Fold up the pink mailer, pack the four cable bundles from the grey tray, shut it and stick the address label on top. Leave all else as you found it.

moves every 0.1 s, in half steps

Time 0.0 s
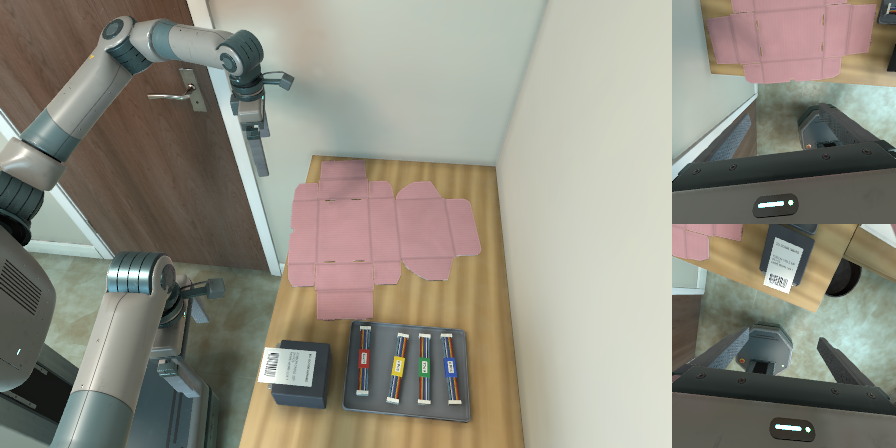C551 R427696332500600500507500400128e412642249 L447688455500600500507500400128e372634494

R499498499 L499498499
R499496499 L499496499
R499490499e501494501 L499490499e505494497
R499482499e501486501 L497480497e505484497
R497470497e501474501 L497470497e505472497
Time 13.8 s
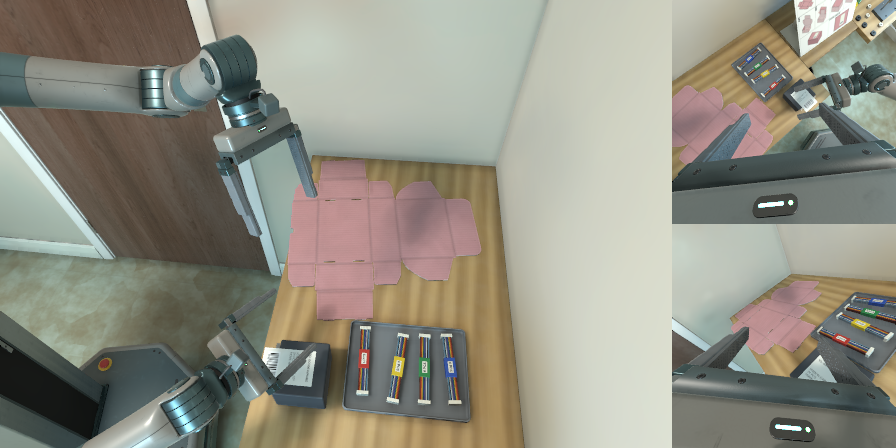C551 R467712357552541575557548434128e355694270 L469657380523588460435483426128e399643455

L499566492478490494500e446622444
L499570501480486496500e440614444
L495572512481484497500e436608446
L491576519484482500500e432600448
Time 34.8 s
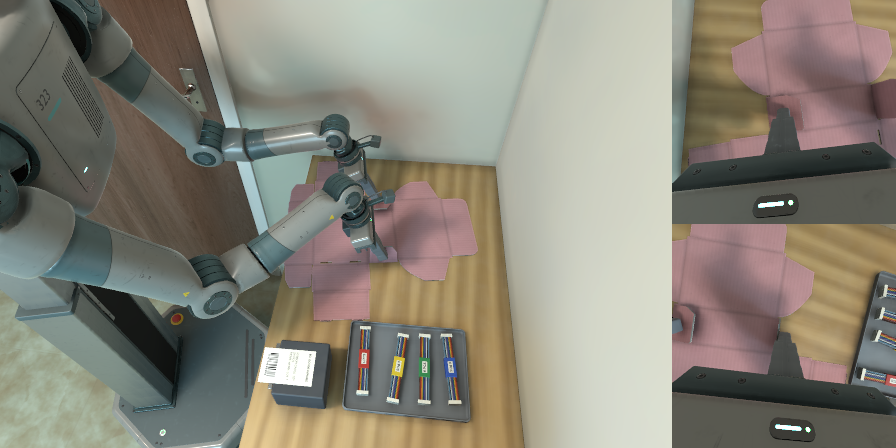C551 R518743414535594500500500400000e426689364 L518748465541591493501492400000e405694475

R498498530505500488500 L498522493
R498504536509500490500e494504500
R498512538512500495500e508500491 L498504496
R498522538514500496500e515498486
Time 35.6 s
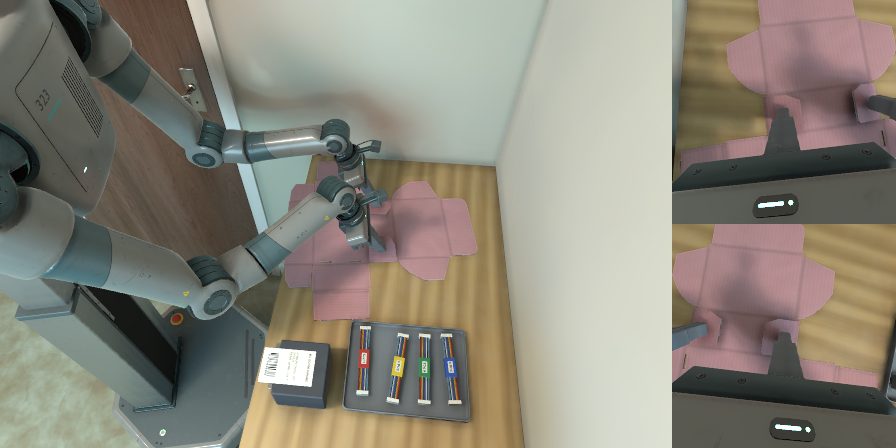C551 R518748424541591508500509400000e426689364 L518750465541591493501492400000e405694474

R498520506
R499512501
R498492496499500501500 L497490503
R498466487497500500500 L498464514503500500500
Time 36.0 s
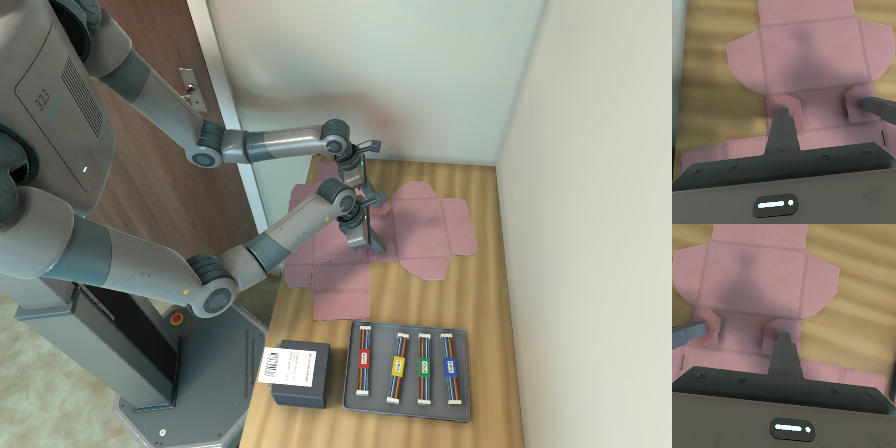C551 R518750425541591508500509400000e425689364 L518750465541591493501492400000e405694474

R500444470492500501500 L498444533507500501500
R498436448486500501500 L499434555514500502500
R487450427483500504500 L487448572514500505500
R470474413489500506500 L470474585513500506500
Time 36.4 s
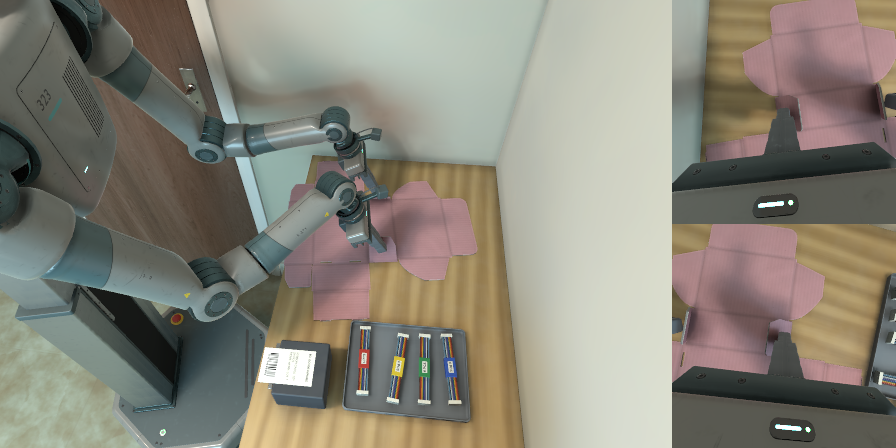C551 R518742419540591503500503400000e426689362 L517742471540592497501497400000e406693478

R442496411493500507500e457530449 L440496586506500508500
R409510419496500510500e429540448 L407508575503500508500
R380512437499500510500e411542453 L379512559501500508500
R364514449499500510500e404540455 L363514547501500511500
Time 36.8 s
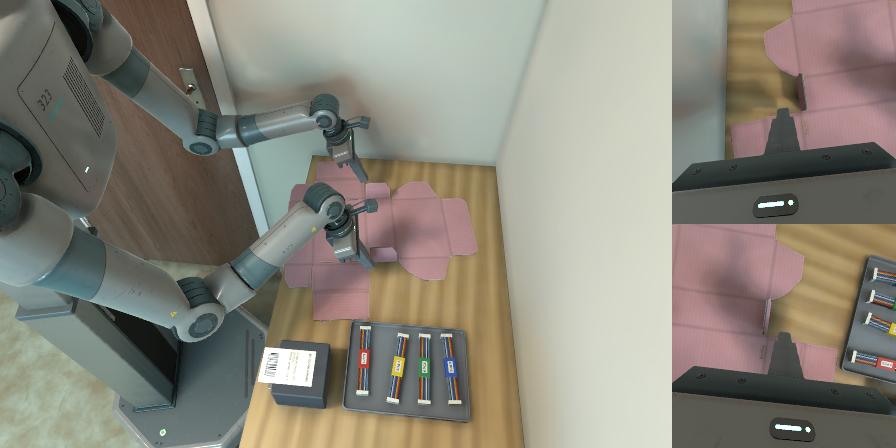C551 R507742407536593501501501400000e417695353 L506742484536593500501500400000e398694486

R357514456499500510500 L355514540501500511500
R356516458498500511500 L356516536501500511500
R357516459498500511500 L358516534501500511500
R359516461498500511500 L358516534501500511500
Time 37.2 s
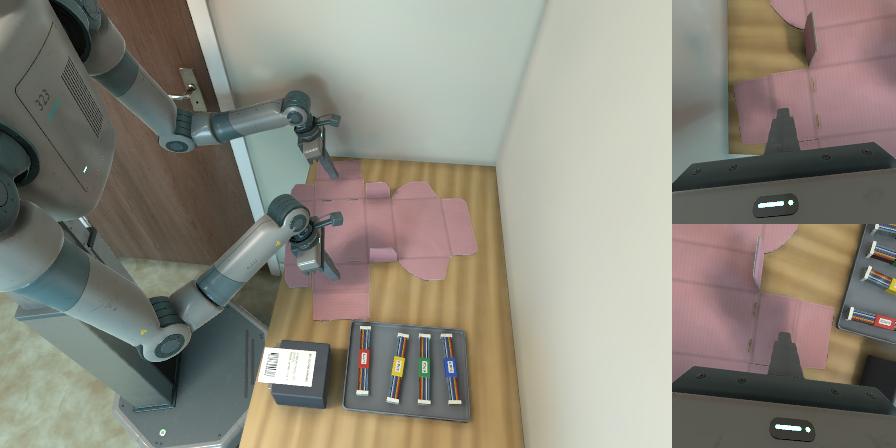C551 R485745400531595501501500400000e401700346 L484745490531595500501500400000e379696492

R373514465499500510500 L372512531499500510500
R396512472501500508500 L397510526501500508500
R429508480 L430506516
L461504508
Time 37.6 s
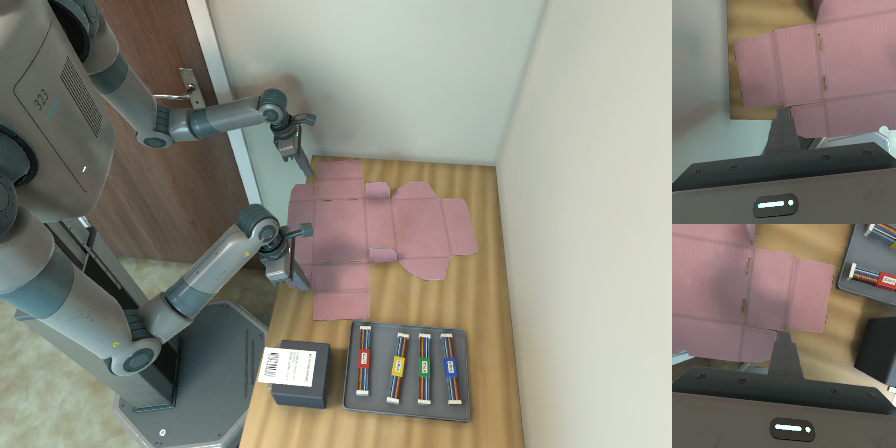C551 R467747396527596500501500400000e387702341 L467747494527596500501500400000e365696496

R484502494
hold
hold
hold
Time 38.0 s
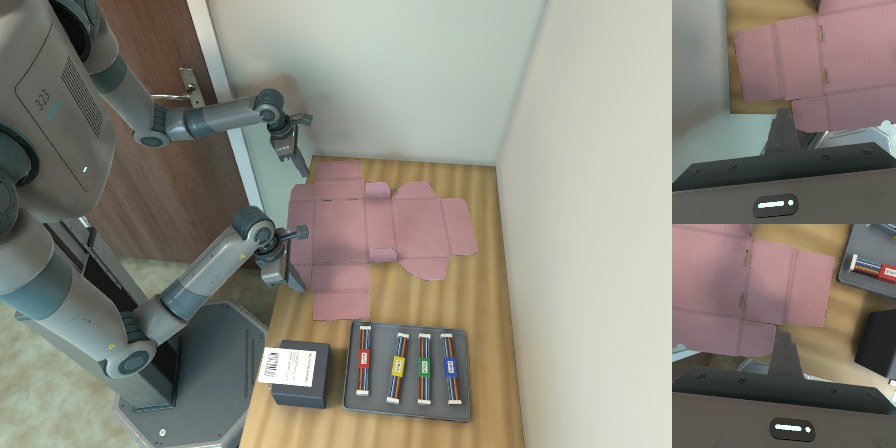C551 R465747395526597500501500400000e386702341 L465747495526597500501500400000e363695497

hold
hold
R499512499 L497510497
R497524500e501500493 L497524497
R496532502 L495532493
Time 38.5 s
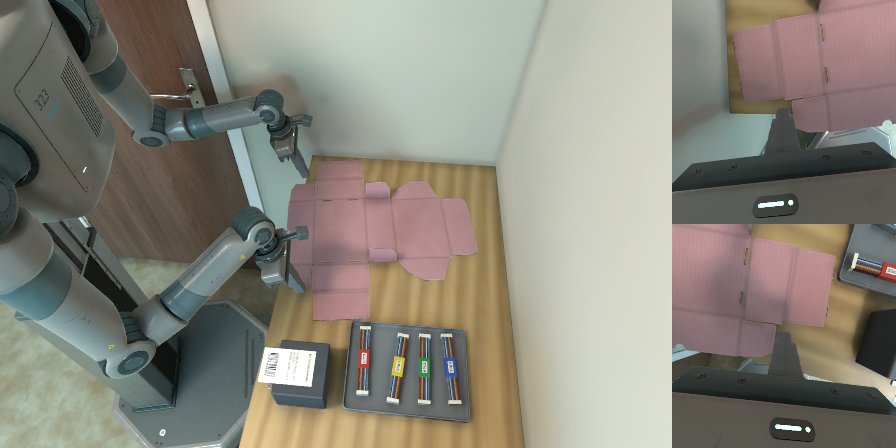C551 R465749395526597500501500400000e385702340 L464749495526597500501500400000e363695497

R496530504 L497530492
R498520506 L499520489
R498510509 L498510487
R498502511 L499500486
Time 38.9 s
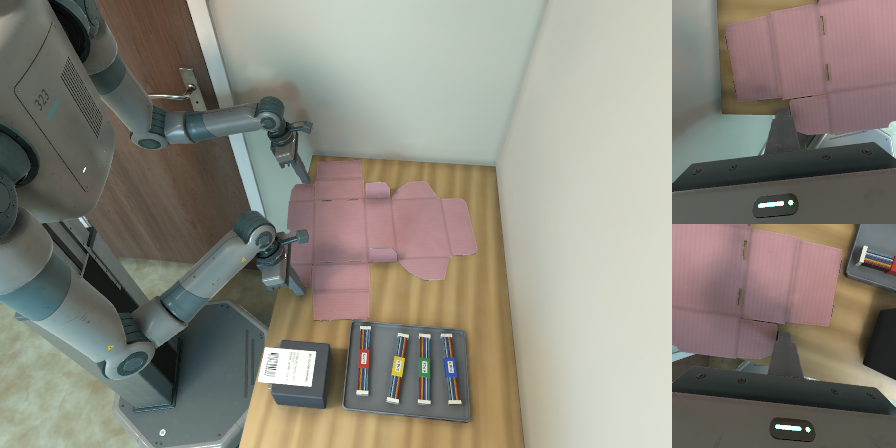C551 R465752396526597500501500400000e385702340 L464753494526597500501500400000e362696495

R498498514 L499496486
R500490516 L499486489
R499480513 L499476492
R498462514 L499462486
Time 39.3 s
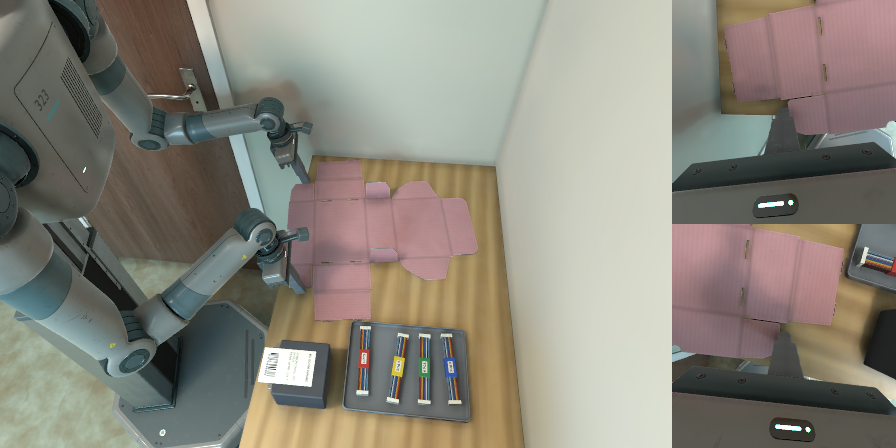C551 R465752397526597499500499400000e386702341 L464751493526597501501501400000e362696495

R497448519 L497450479
R496440529 L498442469
R496444531 L498444466e515504489
R497476516 L499476483e508504491
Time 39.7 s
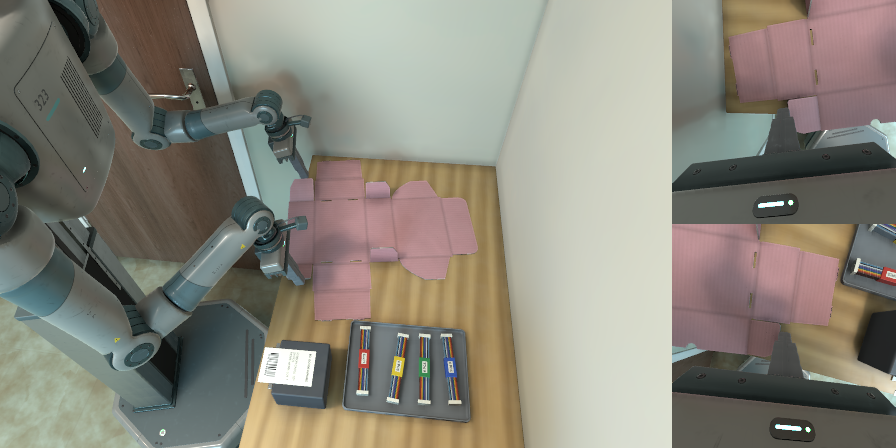C551 R465744399526597499500499400000e387702345 L464743490526597502501501400000e364696495

R498514493 L499516504
R500548476 L500550521
R500564473 L499564523
R499552480 L500552516
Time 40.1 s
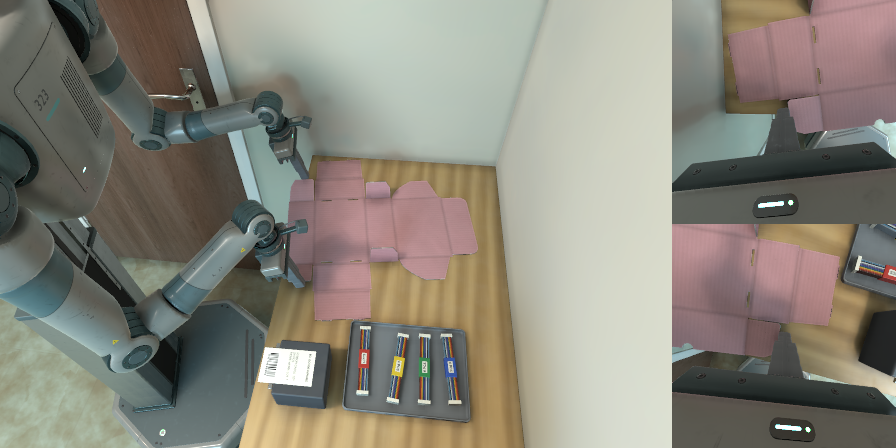C551 R465748398526597500501499400000e386702343 L464748492526597501501501400000e363696494

hold
L497512503
hold
hold
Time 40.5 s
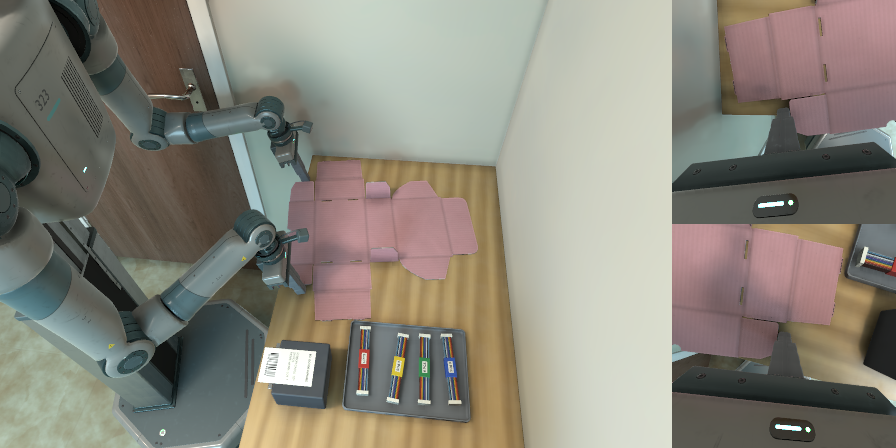C551 R465752396526597500501500400000e385703341 L464752493526597500501500400000e362696494

hold
R502500504 L499498492
R504496511500498500500 L500496484
R502478515 L500478479
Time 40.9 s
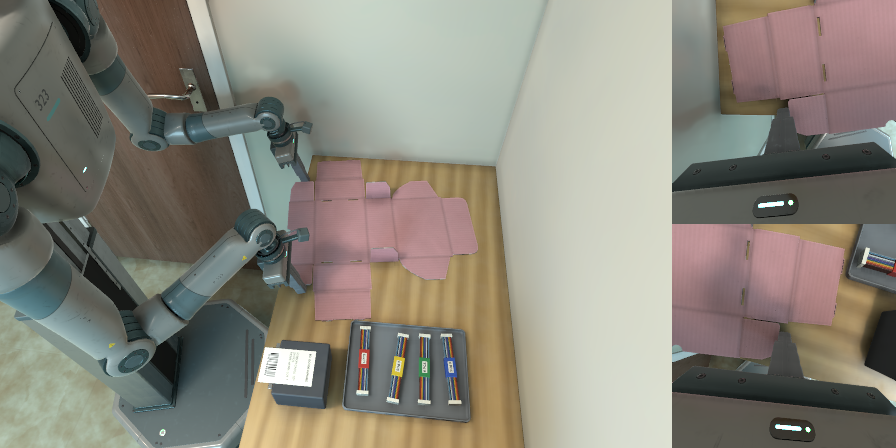C551 R465752397526597500501500400000e385703341 L464752493526597501501500400000e362696494

R501458517 L500460476
R499444526 L499446467
R499440534e523496531 L499442459
R498444541 L499446453497500500500
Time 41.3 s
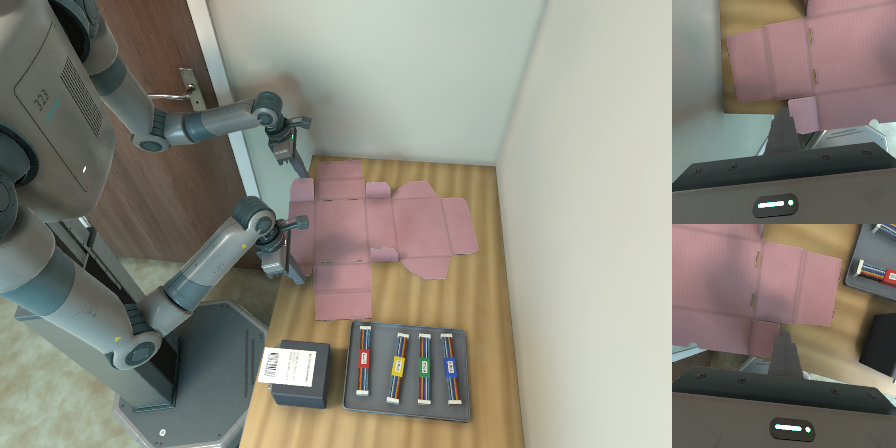C551 R465744400526597500501499400000e387702345 L464744489526597501502501400000e364697493

R499450547 L499452446
R499462552501500499500 L499464443497500497500
R499478552501500496500 L499476441498500493500
R498496551502500489500 L498492445499500489500
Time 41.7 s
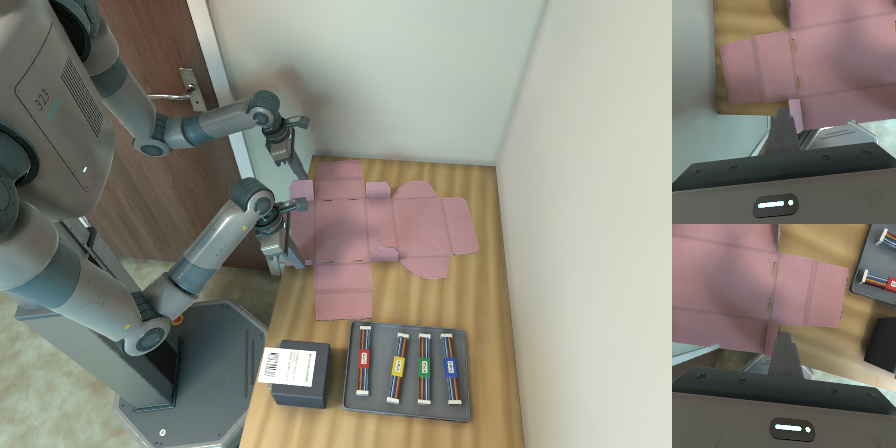C551 R466739408527596500501500400000e390701351 L465739481528596500502500400000e365698490

R496510544502500483500 L497502449499502483500
R496520531502500483500 L497508452499500477500
R497524519 L498510451497500476500
R498520509 L498514448495500482500
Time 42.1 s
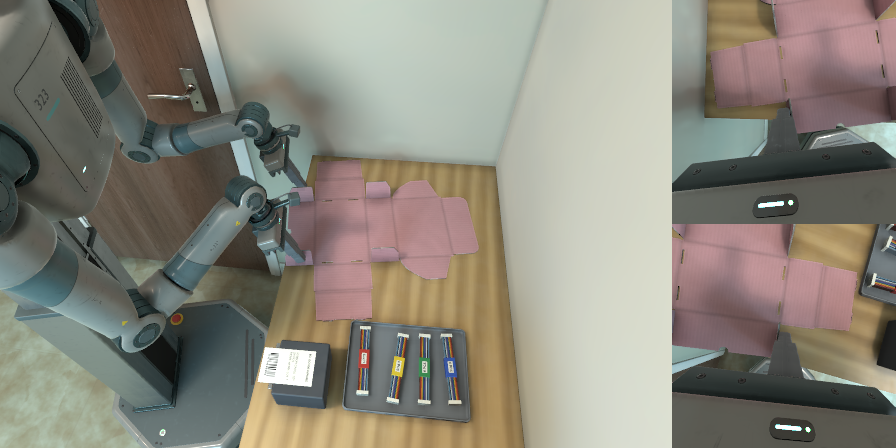C551 R465742413534594500501500400000e387701353 L464740474538593500502499400000e358699485

L500518449491500489500
L500528452487500497500
L500534457487500499500
R500498500500500497500 L499538465490500499500
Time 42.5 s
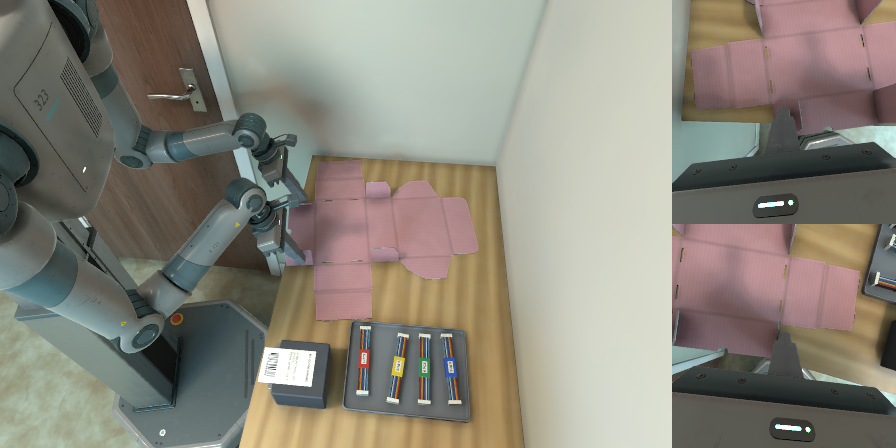C551 R465743414534594501501500400000e387702353 L464745467541591494502493400000e355700481

R500496503 L498540475
R499496513502500491500 L499534483
R499496523505500488500 L498528490
R498502533508500488500 L497518495
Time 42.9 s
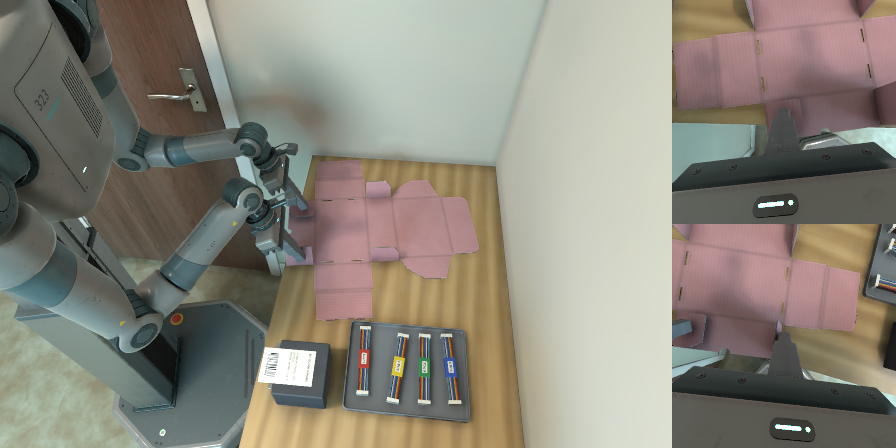C551 R465743416538592501501501400000e386702353 L465750464541591493502491400000e353700478

R497508540511500491500
R497518540512500495500
R497526537514500499500
R498532530
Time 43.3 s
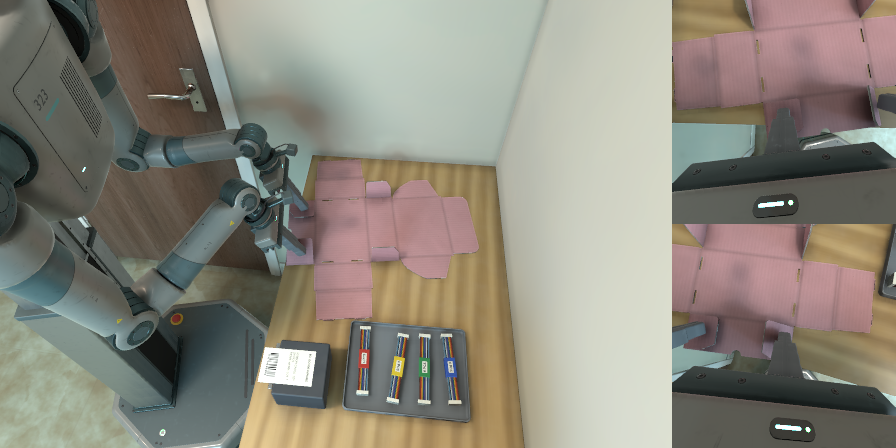C551 R465746422541591507501507400000e384701354 L465750464541591493502491400000e353700478

R497532524e503500503
R498530514
R498524509
R499518501
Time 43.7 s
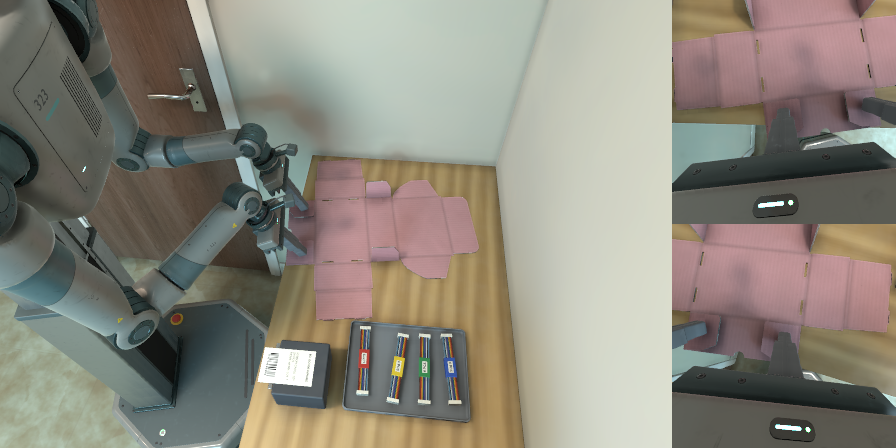C551 R465750425541591508501509400000e384701354 L465750464541591493502491400000e353700478

R499504499 L497500500
R499480492497500500500 L498478509501500501500
R500454482494500500500 L496454523504500501500
R500438460489500501500 L497438546511500502500
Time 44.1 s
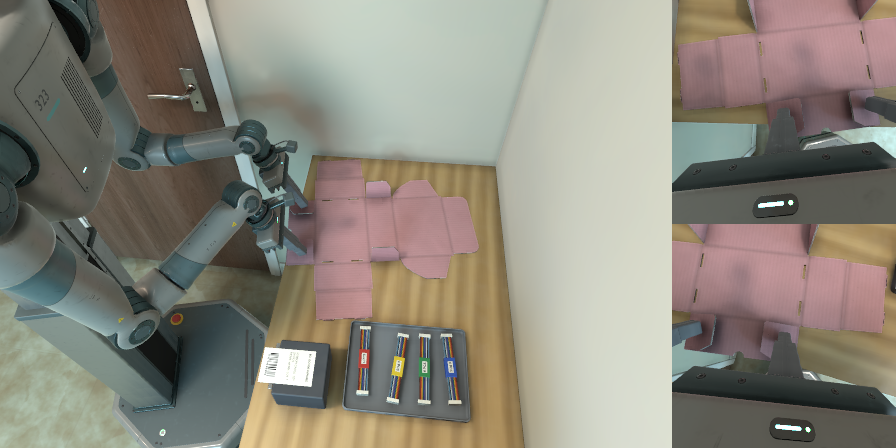C551 R465747423541591507501507400000e384702355 L464747466541591494502492400000e353700479

R502436443485500502500 L494440561517502502500
R519444434486500498500 L474462568514506493500
R540448439491500495500 L450484565507510483500
R570454463496500489500e553498485 L415500542501512472500e347454541
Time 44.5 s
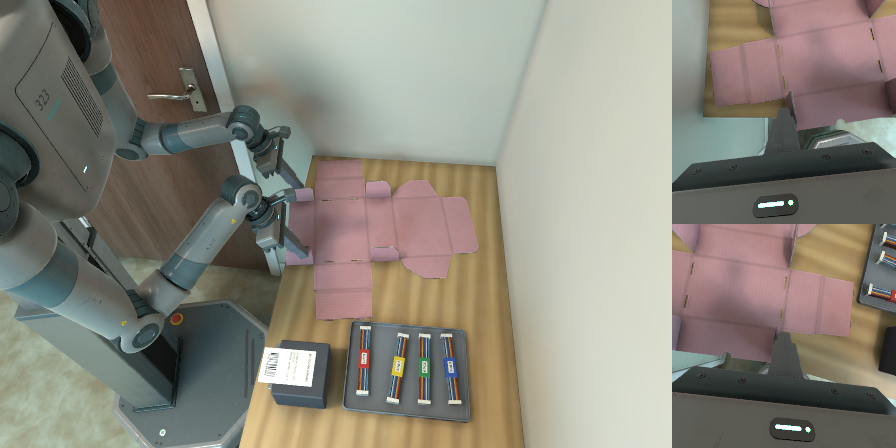C551 R469738414542591501502501400000e386702353 L460741476544590498498499400000e350698487

R594462490499500486540e568492501 L390506512498514466500e310438522
R610486509499500483540e576488511 L386514474496516462500e307432495
R614512516499500483540e572486515 L401524442496518459500e329432477
R609542516500500484540e562488512 L441538410495520458500e375452454
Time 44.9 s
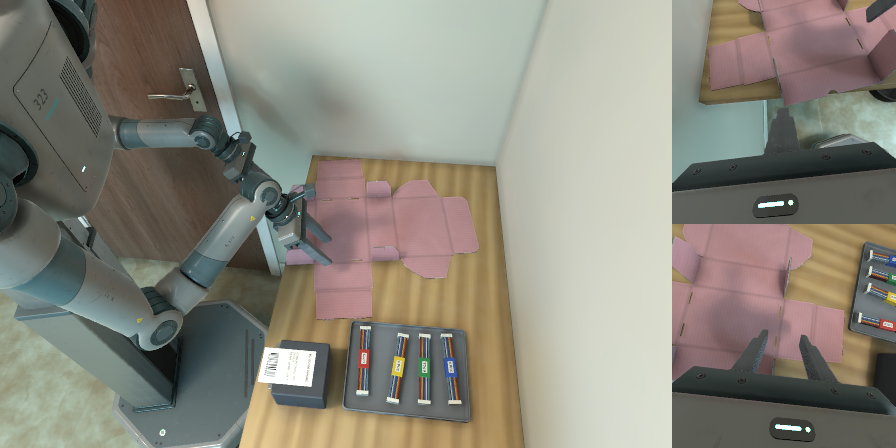C551 R485737415549587500501500400074e397700353 L444744473561579492489498401000e322688488

R597558517502500486540e550490510 L473550388495518458500e423476442
R574556512502500489540e537492506 L503564382496518459500
R553544509501500490529 L517574390498516460500
R530526505 L520570414497514468500
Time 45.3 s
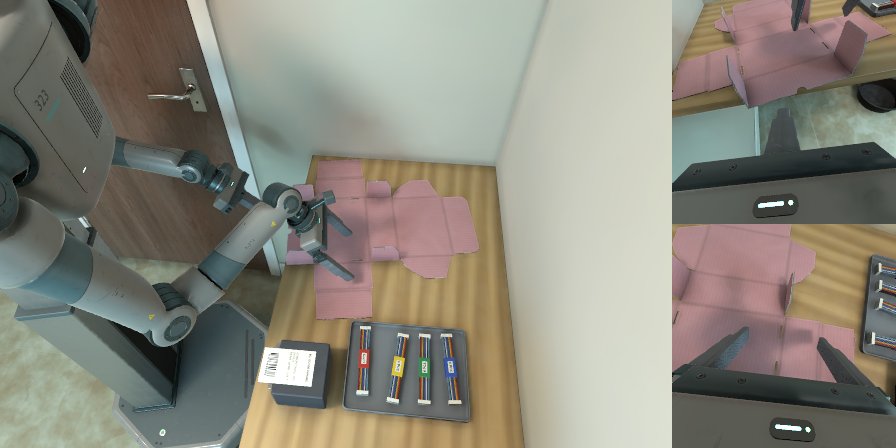C551 R497745417554584500501500400128e404699354 L444755456575564484480499402000e313686480

L519558442497512476500
R503504500 L512536468498508485500
hold
hold
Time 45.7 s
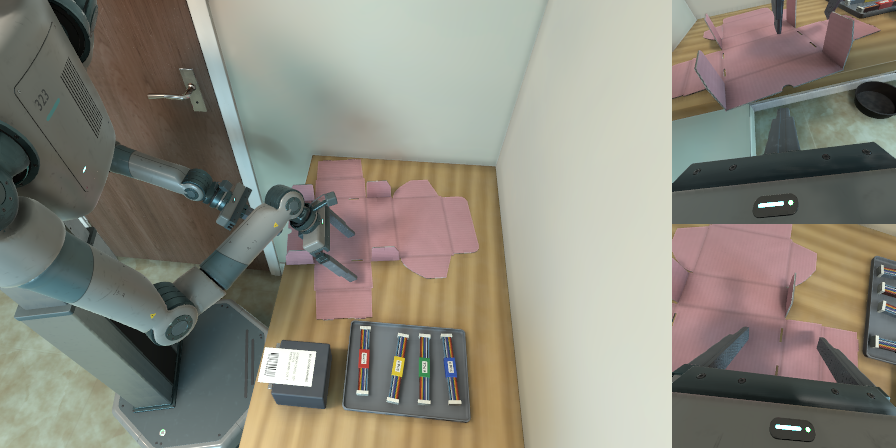C551 R498746418555584501501500400128e405699355 L446761451579557480475500403000e316688479

hold
hold
hold
R501514501 L524498500
R506530502 L545494500
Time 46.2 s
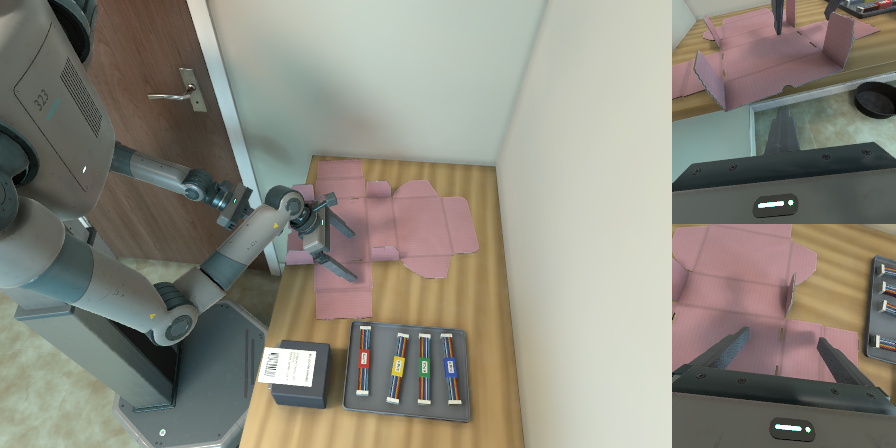C551 R498747418555584501501500400128e405699355 L448761451579557480475500403000e317688480

R506540502 L547488499
R504540501 L530484500
R499532499 L511480499
R497528497 L501480499
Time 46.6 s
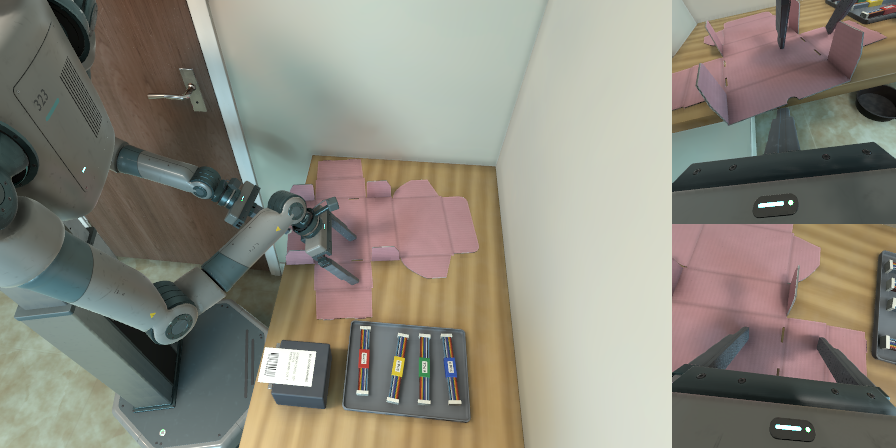C551 R499751418555583501501500400128e405698355 L453758451579557480475500403000e321690480

R497530497 L501476499
L503472500
L508462499
L513450501
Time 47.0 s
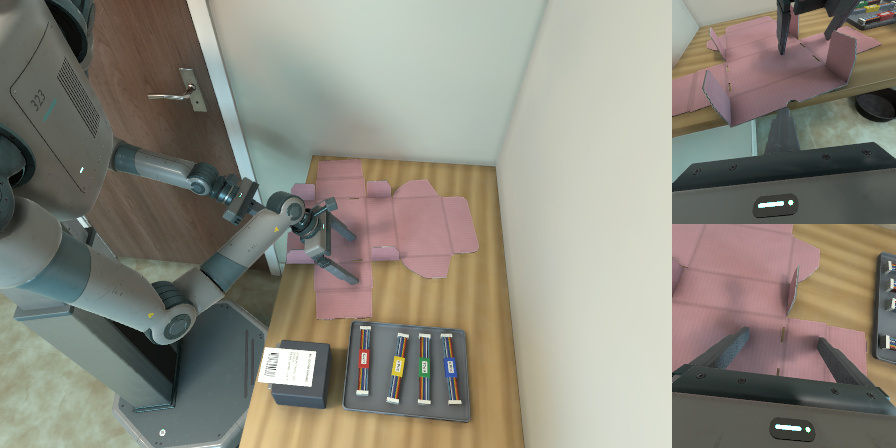C551 R499751418556583501501500400128e405698355 L452754450579557480475500403000e320690480

L521440503
L530436505
L540438506
L549444505
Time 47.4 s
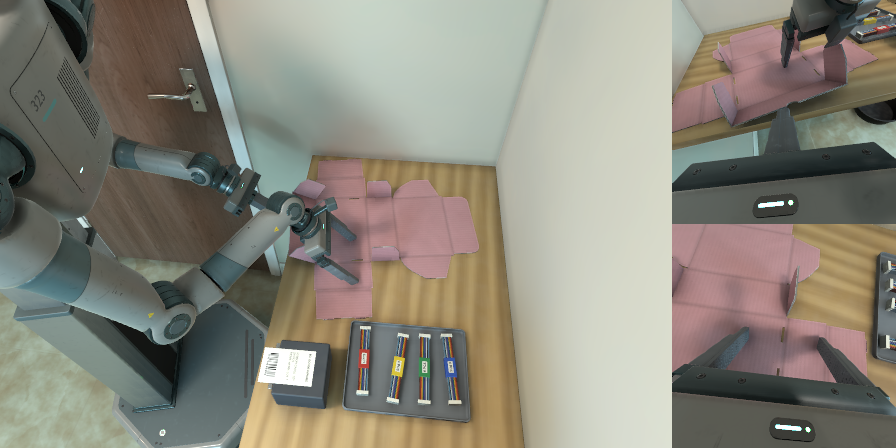C551 R499751418557582501501500400128e404698356 L456745451579558479475500403000e321690480

L557452505
L561462503
R496530496500498497500 L564474503
R496528496499498489500 L561486503
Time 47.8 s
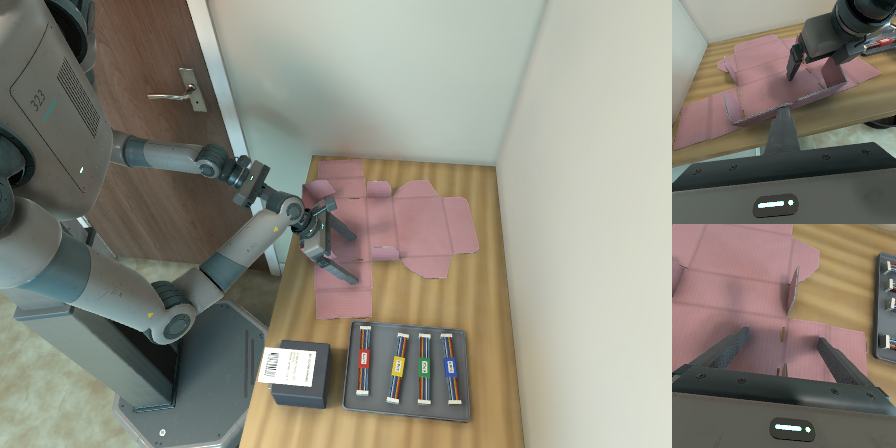C551 R499751418558581501501500400128e404698355 L464739451579557479475500403000e327692481

R496526496500498479500 L551496502
R496526496500498470500 L538502502
R496524496499498465500
R494522495501498463500
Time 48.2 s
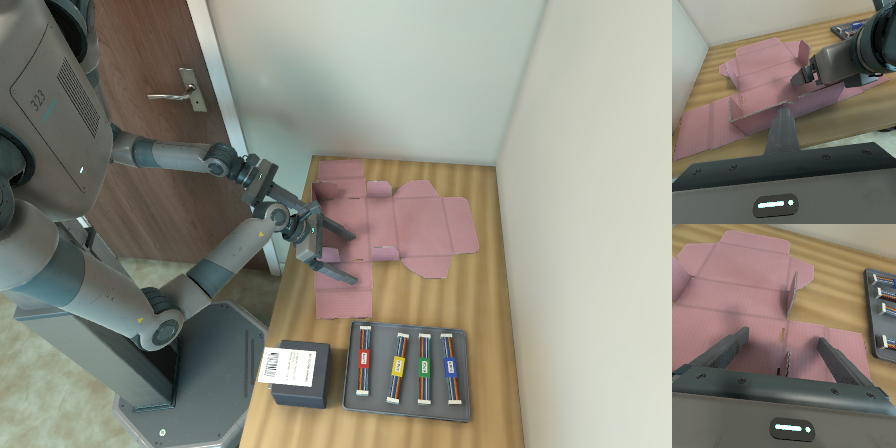C551 R499750418572569501501500400128e398700353 L469739452580557480475500403000e333694481

R494522495499498467500e465508480 L501502499
R493522496500498473500e475504483 L493498499
R493520496499500483500 L486474501502498507500
R494520495499500489500 L492448503504498514500
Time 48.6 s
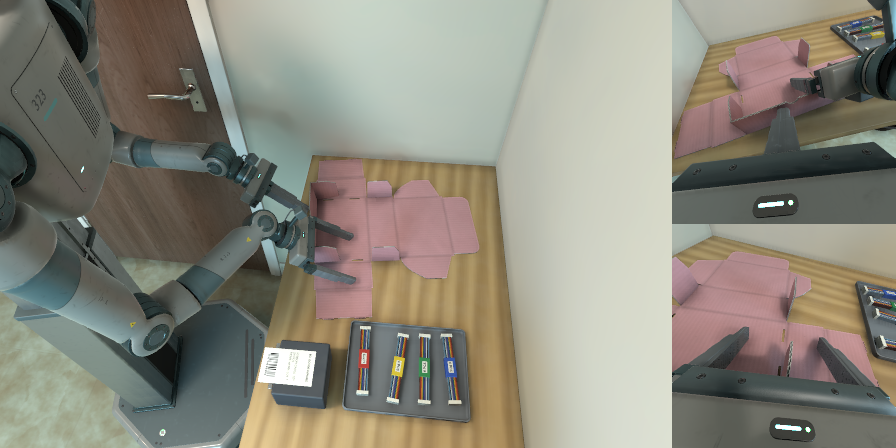C551 R498750419581558502502501400128e393701351 L467738452578559480475500403000e332694481

L517428499506498521500
L549426493506498527500
L585446482508500531500e654542471
L613466472508500534500
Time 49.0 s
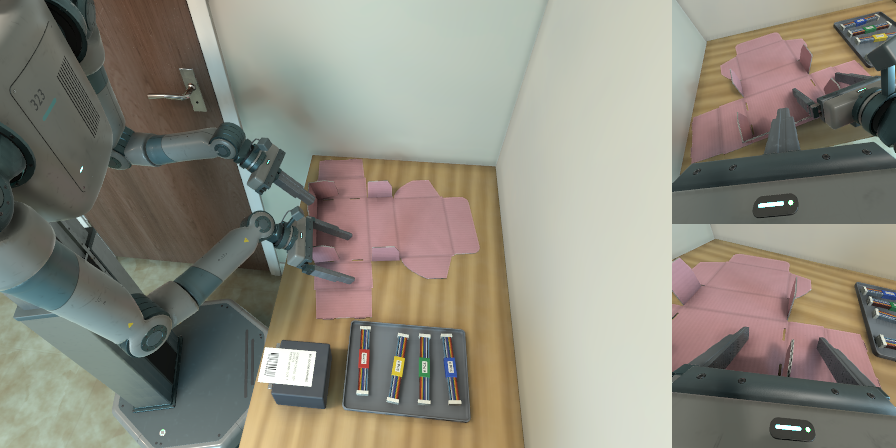C551 R497750419582557502502501400128e392701350 L475728451570569483476500403000e343698479

L631484461509500535500
L636492452509500535500
L634496442508500534500
L629496432508500534500
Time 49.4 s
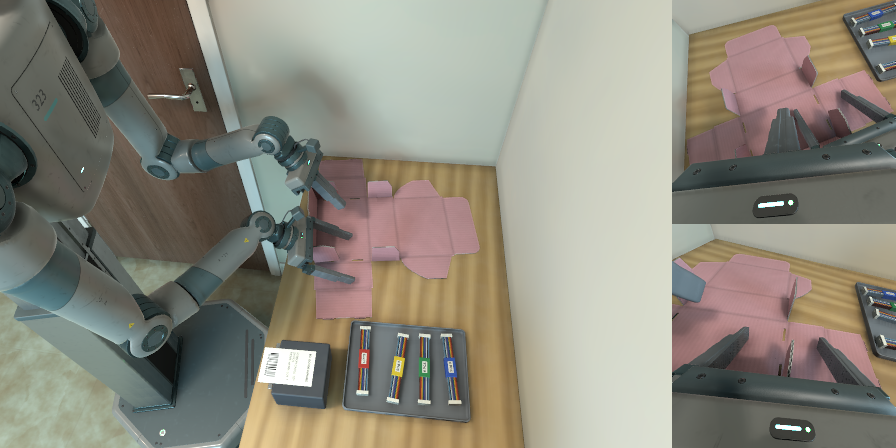C551 R498750419582557502502501400128e392701350 L495727443556582486476500403000e376701471

L623498422508498534500
L616498413508498534500
L613500408509500532500
L610502408509500532500
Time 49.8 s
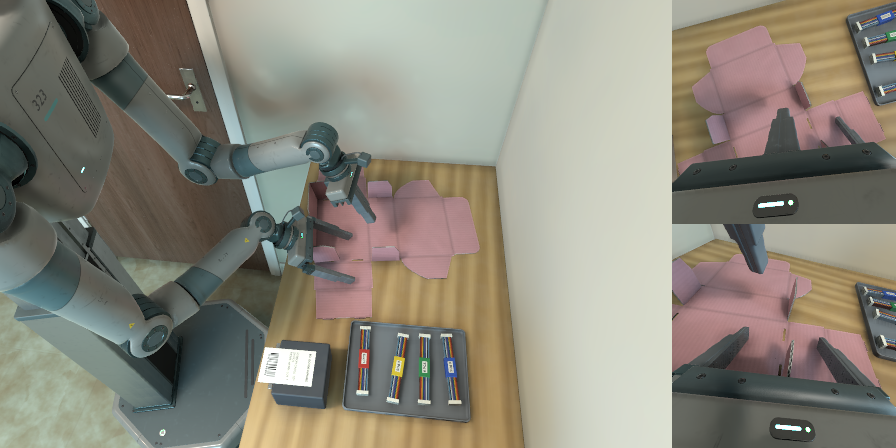C551 R498750419582557502502501400128e392701350 L514727430541591490477500403000e406695459

L612510415509500532500
L612516425508500531500
L596520443507500525500
L575518460504500520500
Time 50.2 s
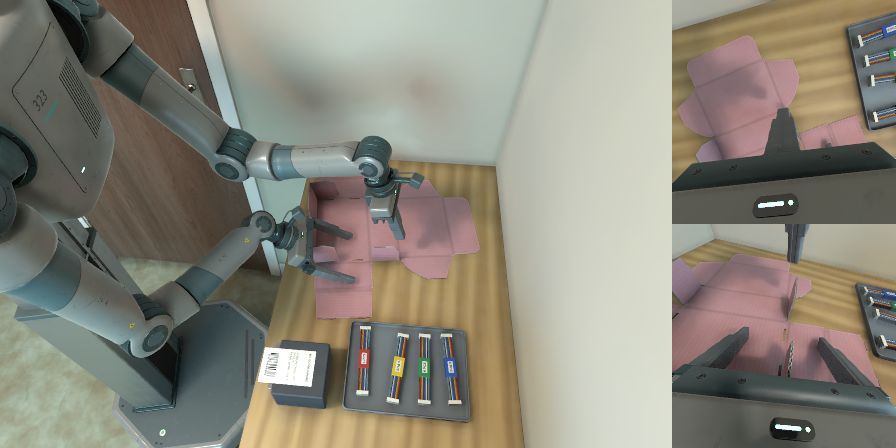C551 R498750419582557502502501400128e392701350 L530729419525597494477500403000e431681448

L545514479
hold
hold
hold
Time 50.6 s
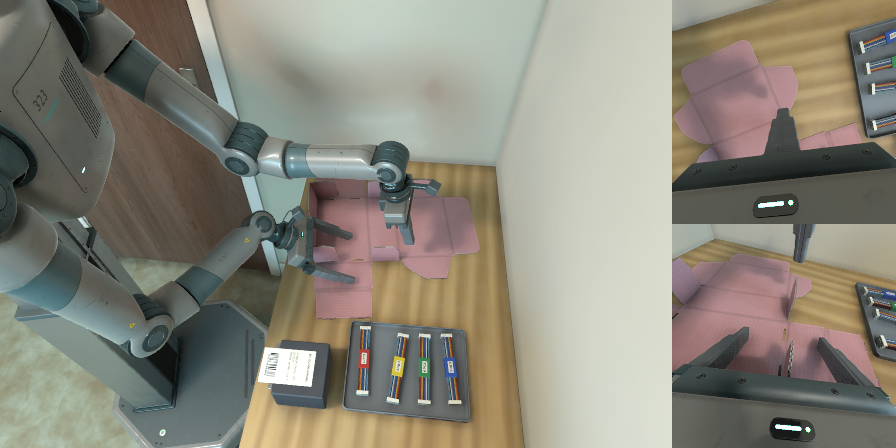C551 R498750419582557502502501400128e392701350 L534731417522597495477500403000e439674445

hold
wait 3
L503502503
hold
hold
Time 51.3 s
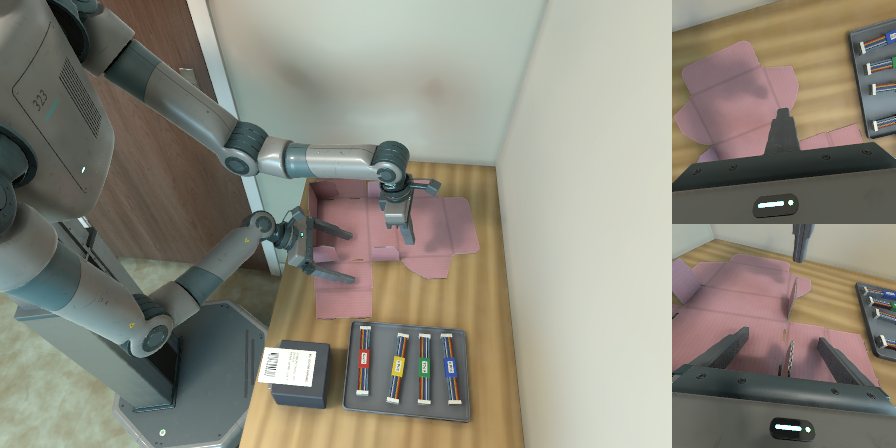C551 R498750419582557502502501400128e392701350 L535731417522597495477500403000e439674445

hold
hold
L499532499
L497560497
L489576498501502501500
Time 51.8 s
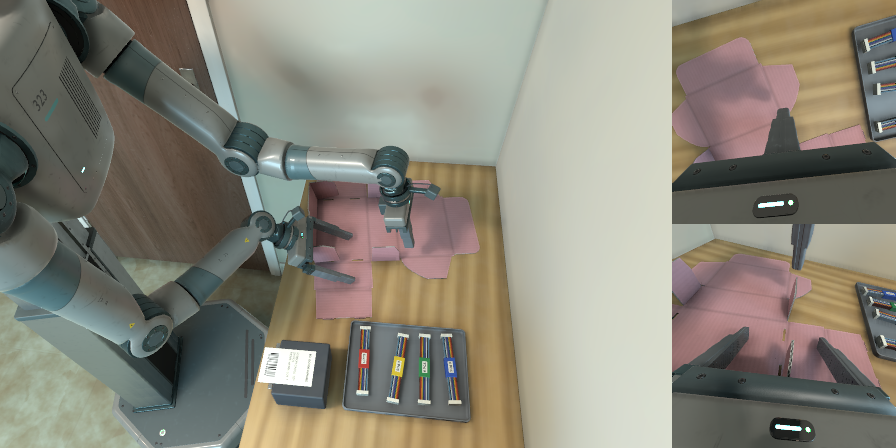C551 R498750419582557502502501400128e392701350 L535736417522597495477500403000e439674445

L483564498
L477542499
L479522500
L479504500499500499500
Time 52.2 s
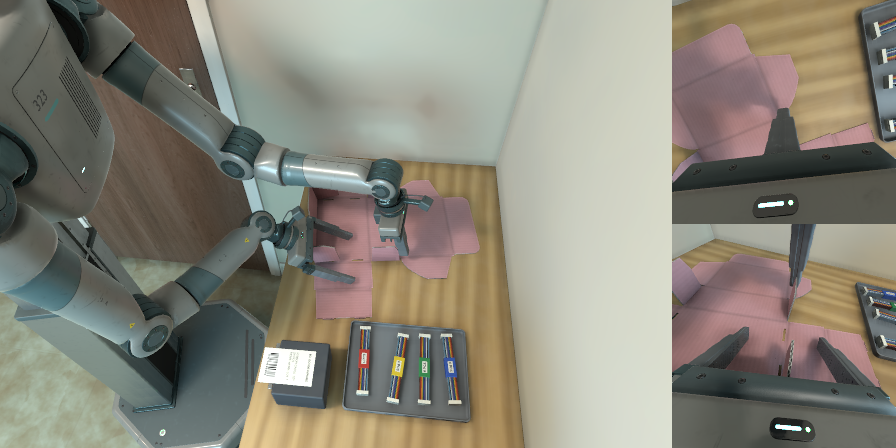C551 R498750419582557502502501400128e392701350 L532743417522597495476500403000e436676445

L480490501
L476482500500500497500
L470476500498500496500
L460470500498500496500
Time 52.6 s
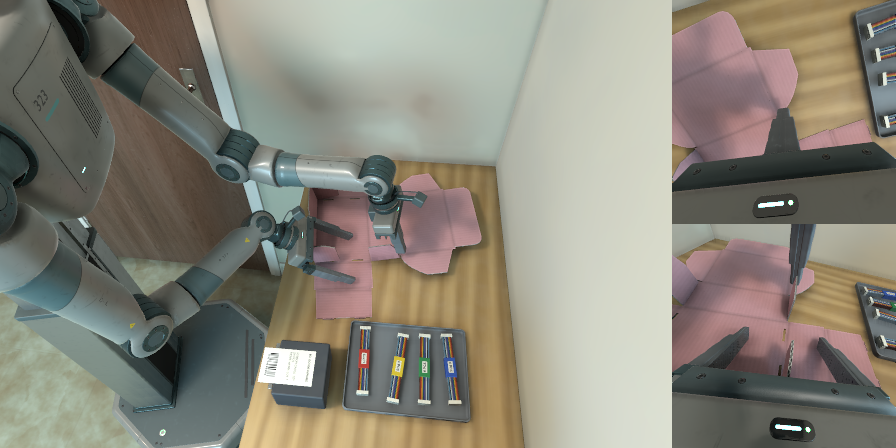C551 R498750419582557502502501400128e392701350 L529739417525597494476501403000e432680445

L452468500497500495500
L443468501497500495500
L436472500497500495500
L431480500500500494500
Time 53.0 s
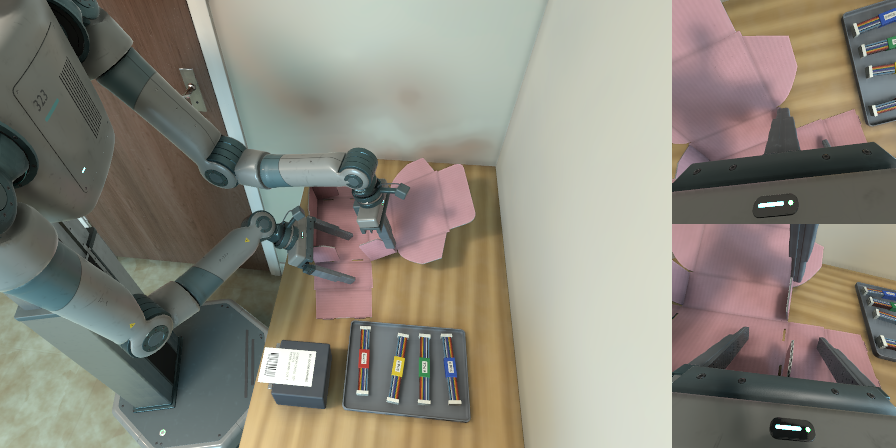C551 R498750419582557502502501400128e392701350 L522734417530595493476500403000e424686447

L429486502500500494500
L428496500497500495500
L431504500497500495500
L433516500497500495500
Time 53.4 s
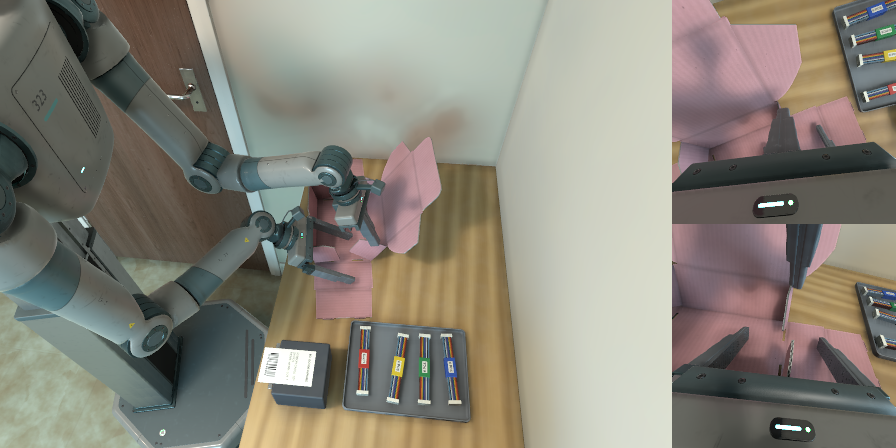C551 R498750419582557502502501400128e392701350 L512731417535593492476501403000e413692449

R505518491 L442524499498500496500
R507508493 L453530499
R512498492497502497460 L466534499499500499500
R522494493498502496460
